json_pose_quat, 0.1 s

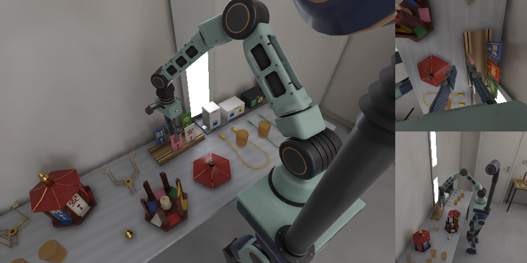R 532 150 192, -1 0 -100, 98 21 -1, 30. Base. Camera -113 389 873, 61 -34 -71, -54 -84 -7
{"arm": {"position": [0.532, 0.150, 0.192], "rotation": [0.004, -0.627, -0.779, 0.002], "gripper": 0.030}, "base": [0.000, 0.000, 0.000]}

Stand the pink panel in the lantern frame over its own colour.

{"arm": {"position": [0.563, 0.135, 0.184], "rotation": [0.000, -0.667, -0.745, -0.001]}}
